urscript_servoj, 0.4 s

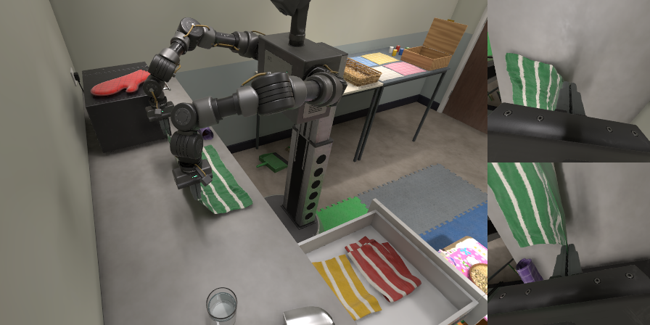R joints 110 0 -125 64 -65 36 66, 619 -81 1066, -5 3 -100, 100 0 -5, 2. L joints 112 27 -131 70 -68 32 41, 621 344 1067, -5 -3 -100, 100 0 -5, 2. Torso joints 807. Camera 772 1011 1739, -34 -70 -63, -90 43 0
servoj([1.9146, -0.0073, -2.1868, 1.1204, -1.1342, 0.6296, 1.1546]) # right
rq_move(251) # right
servoj([1.9581, 0.4730, -2.2868, 1.2173, -1.1952, 0.5577, 0.7092]) # left
rq_move(251) # left
set_torso([0.807])

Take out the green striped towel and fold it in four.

servoj([1.8736, -0.0685, -2.2577, 0.9500, -1.1044, 0.6701, 1.0808]) # right
rq_move(255) # right
servoj([1.9065, 0.4102, -2.3124, 1.0555, -1.1588, 0.5872, 0.6486]) # left
rq_move(255) # left
